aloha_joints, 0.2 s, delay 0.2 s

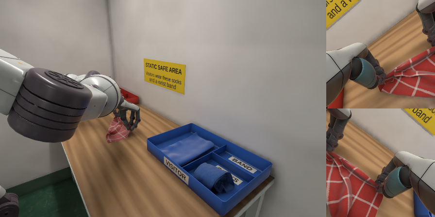R joints 60 41 -82 102 25 -64 69, 660 -101 46, 0 0 -100, 100 7 0, 0, tips 22 48 153, 32 64 155, 5 58 153. L joints 29 22 -35 101 12 -75 33, 671 91 48, 0 0 -100, -100 8 0, 0, tips 20 -49 153, 30 -59 154, 5 -62 154. Torso joints 570. Base. Camera 294 -886 477, 56 75 -36, 80 -59 1
[0.512, 0.384, -0.608, 1.755, 0.204, -1.308, 0.579, 0.00, 0.020, -0.049, 0.153, 0.030, -0.059, 0.154, 0.005, -0.062, 0.154, 1.051, 0.712, -1.424, 1.786, 0.444, -1.112, 1.207, 0.00, 0.022, 0.048, 0.153, 0.032, 0.064, 0.155, 0.005, 0.058, 0.153, 0.570, 0.000, 0.000, 0.000]

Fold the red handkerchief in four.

[0.519, 0.386, -0.603, 1.781, 0.213, -1.344, 0.577, 0.00, 0.025, -0.081, 0.139, 0.028, -0.039, 0.144, 0.007, -0.052, 0.149, 1.065, 0.717, -1.414, 1.803, 0.475, -1.138, 1.192, 0.00, 0.026, 0.080, 0.139, 0.028, 0.041, 0.144, 0.007, 0.050, 0.149, 0.570, 0.000, 0.000, 0.000]
